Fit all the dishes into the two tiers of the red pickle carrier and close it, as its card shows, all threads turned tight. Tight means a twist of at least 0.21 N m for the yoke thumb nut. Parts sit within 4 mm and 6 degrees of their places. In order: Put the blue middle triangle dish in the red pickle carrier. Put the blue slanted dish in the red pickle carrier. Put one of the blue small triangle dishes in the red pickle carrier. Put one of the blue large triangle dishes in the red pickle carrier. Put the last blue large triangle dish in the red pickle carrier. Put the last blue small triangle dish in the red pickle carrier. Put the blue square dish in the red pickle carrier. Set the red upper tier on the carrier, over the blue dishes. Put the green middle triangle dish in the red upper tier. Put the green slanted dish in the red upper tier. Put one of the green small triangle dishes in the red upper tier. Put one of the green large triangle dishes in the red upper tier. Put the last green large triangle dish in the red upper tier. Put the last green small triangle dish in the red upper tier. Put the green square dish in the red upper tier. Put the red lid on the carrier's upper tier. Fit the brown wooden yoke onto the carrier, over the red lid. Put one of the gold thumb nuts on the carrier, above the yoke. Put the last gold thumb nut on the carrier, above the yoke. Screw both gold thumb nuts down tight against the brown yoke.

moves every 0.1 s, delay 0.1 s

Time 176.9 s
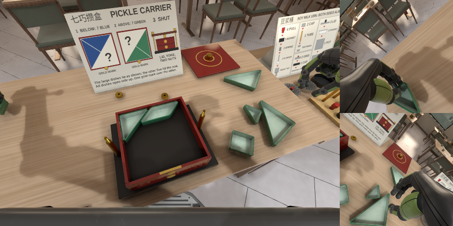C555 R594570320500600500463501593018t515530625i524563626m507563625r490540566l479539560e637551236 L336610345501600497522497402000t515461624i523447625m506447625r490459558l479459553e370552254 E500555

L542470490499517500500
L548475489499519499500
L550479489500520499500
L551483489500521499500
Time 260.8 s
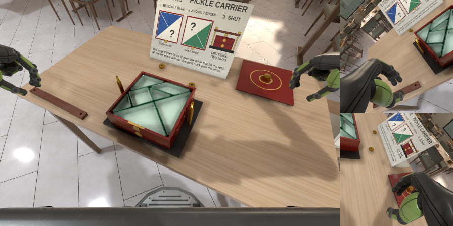C555 R595576325499600500466500594041t515519625i523575626m507575625r490541566l479540559e636550237 L411569320500600500462500407018t515470624i524436625m507436626r490460566l478461560e368550237 E500555

R515514546501509499500
R516512549501510499500
R517510549501510500500
R517509548501509500500
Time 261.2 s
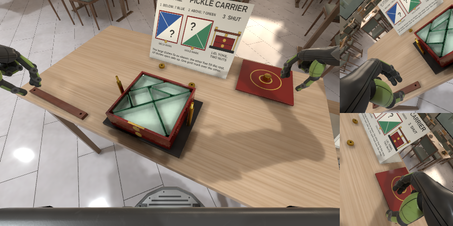C555 R602584344499600500479500598045t515517625i523577626m507577625r490541566l479540559e635549251 L411569320500600500462500407018t515470624i524436625m507436626r490460566l478461560e368550237 E500555

R517509549501509499500e488497538
R516511548500510499500e486497539
R516514548501510499500e483498540
R514520543501509499500e483504535
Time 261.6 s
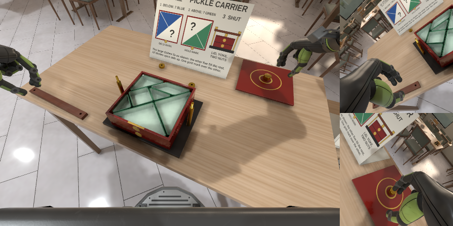C555 R609589365499600499493501600046t515517625i523577626m507577625r490541566l479540559e630548268 L411569320500600500462500407018t515470624i524436625m507436626r490460566l478461560e368550237 E500555

R513525538501508499500e482509532
R510528528501506499500e485509524
R506529518501504499500
R503524509
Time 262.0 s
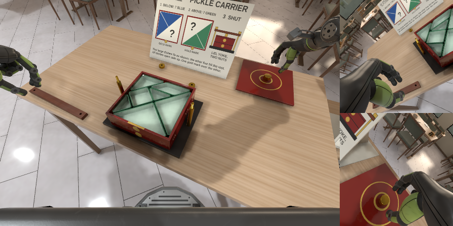C555 R615600381500600499505501600046t515517625i523577626m507577625r490541566l479540559e623550281 L411569320500600500462500407018t515470624i524436625m507436626r490460566l478461560e368550236 E500555

R501518504501501500500
R500509501
R500502499
hold
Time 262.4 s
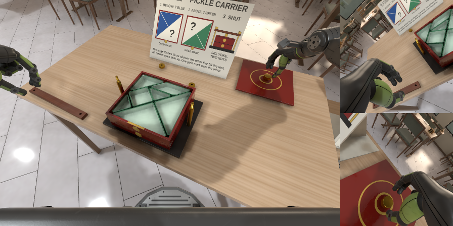C555 R615609384500600500507500600046t515517625i523577626m507577625r490541566l479540559e620554284 L411569320500600500462500407018t515470624i524436625m507436626r490460566l478461560e368550236 E500555

hold
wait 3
R500498498
hold
hold
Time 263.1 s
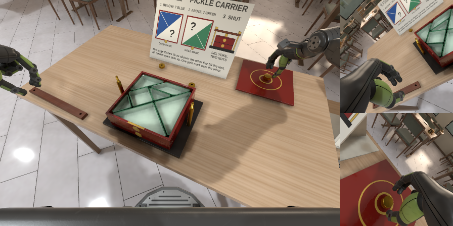C555 R615609384500600500507500600046t515517625i523577626m507577625r490541566l479540559e621554284 L411569320500600500462500407018t515470624i524436625m507436626r490460566l478461560e368550236 E500555

hold
R498508500
R497517500501500501500
R498518499
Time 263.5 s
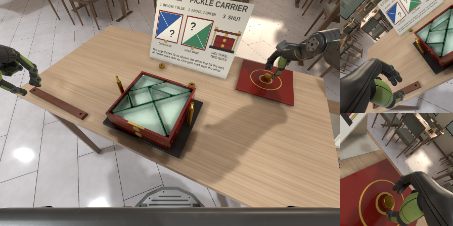C555 R615611384500600500507500600046t515517625i523577626m507577625r490541566l479540559e621554284 L411569320500600500462500407018t515470624i524436625m507436626r490460566l478461560e368550237 E500555

R500513499
R500506499
R500501499
hold
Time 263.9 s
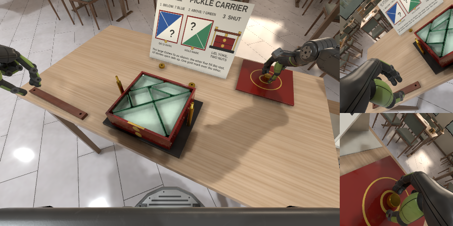C555 R615616384499600501507499600046t515517625i523577626m507577625r490541566l479540559e620557284 L411569320500600500462500407018t515470624i524436625m507436626r490460566l478461560e368550236 E500555

hold
Rt500506500i500495500m500495500
hold
Rt500506500i500495500m500495500
Rt500505500i500495500m500495500
Rt500504500i500495500m500495500
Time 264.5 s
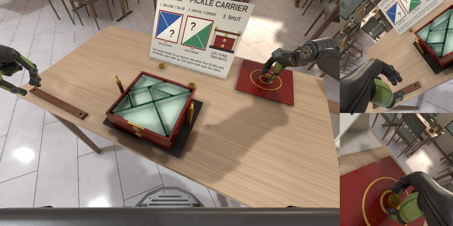C555 R615616384499600501507499600035t515522625i523572626m507572625r490541566l479540559e620557284 L411569320500600500462500407018t515470624i524436625m507436626r490460566l478461560e368550236 E500555

Rt500504500i500495500m500495500
Rt500500499i500495500m500495500
Ri500494500m500499500
Rt501509498i500496499m500496498r500500499
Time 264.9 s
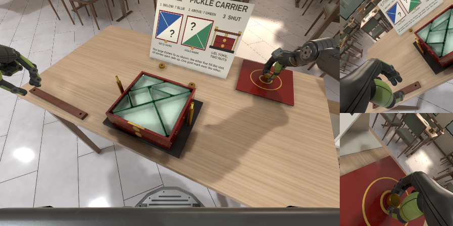C555 R615616384499600501507499600027t515524624i524566626m507567626r490541566l479540559e620557284 L411569320500600500462500407018t515470624i524436625m507436626r490460566l478461560e368550236 E500555

Rt502519496i499494498m499493497r500500497l500500498
Ri499494497
Ri499493498r500500497l501500497
Ri499492498m500492497r500500497
Rl501501498
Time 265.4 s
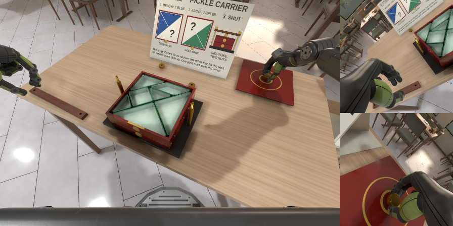C555 R615616384499600501507499600024t515527624i524566625m506566625r490540563l479540557e620557284 L411569320500600500462500407018t515470624i524436625m507436626r490460566l478461560e368550237 E500555

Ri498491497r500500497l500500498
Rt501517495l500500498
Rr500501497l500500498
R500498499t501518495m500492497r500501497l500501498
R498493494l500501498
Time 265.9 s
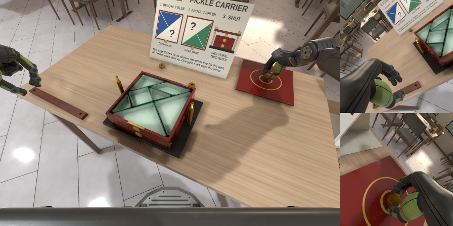C555 R615616384499600501507500600024t515527624i523566625m506566625r490541558l479540553e620557284 L411569320500600500462500407018t515470624i524436625m507436626r490460566l478461560e368550237 E500555

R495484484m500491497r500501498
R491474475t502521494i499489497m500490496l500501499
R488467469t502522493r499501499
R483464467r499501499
